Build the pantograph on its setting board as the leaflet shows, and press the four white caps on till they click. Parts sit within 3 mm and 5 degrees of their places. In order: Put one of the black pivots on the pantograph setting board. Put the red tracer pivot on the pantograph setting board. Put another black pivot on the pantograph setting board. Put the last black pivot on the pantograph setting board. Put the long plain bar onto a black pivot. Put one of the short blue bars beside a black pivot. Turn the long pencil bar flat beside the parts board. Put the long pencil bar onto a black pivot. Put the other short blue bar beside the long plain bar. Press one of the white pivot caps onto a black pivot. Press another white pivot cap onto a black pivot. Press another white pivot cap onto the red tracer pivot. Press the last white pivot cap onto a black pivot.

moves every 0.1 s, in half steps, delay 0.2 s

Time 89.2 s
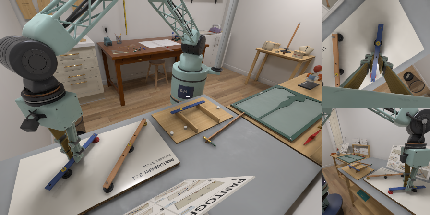C535 R428612331500600500403500526017e486477420

hold
R500504500500500500513
hold
hold
hold
hold
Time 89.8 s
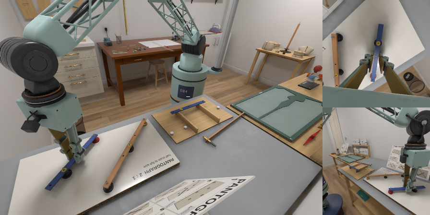C535 R428613331500600500403500526030e486478420

R500498500
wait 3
R500488500
R502476499
R503460501
R508454504500500500496
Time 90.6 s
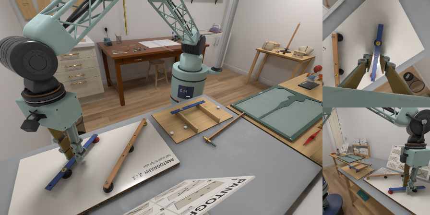C535 R429610331500600500403500526030e487476421

R529454509502504499500
R555464517504506499500
R581478525506510498500
R596486532506512498500
R605492534506512498500
